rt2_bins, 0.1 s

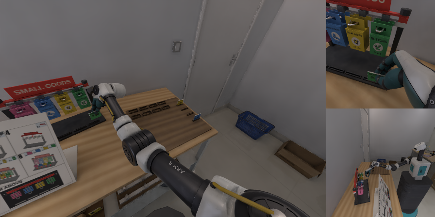R 741 25 101, -5 50 -86, 98 19 6, 0, tips 15 40 124, 23 53 125, 6 54 125, -10 42 56, -22 42 51. Base. Head -31 33. Camera 129 -47 539, 65 -43 -62, -51 -86 6

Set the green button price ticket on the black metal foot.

0 129 132 123 128 127 128 255 128 128 128 128 128 128 128 128 128 128 128 128 128 128 128 128 128 128 128 128
